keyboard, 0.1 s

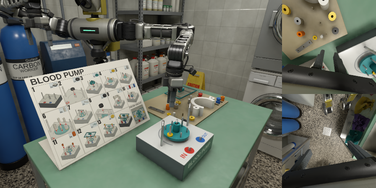R -505 126 918, 0 100 0, 96 0 -29, 110. L 130 332 676, -3 100 -1, 8 -1 -100, 29. Base. Camera 440, 0 40 92, 100 -1 0

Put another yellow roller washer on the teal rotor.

L> d2 f9 w15 e4 l1
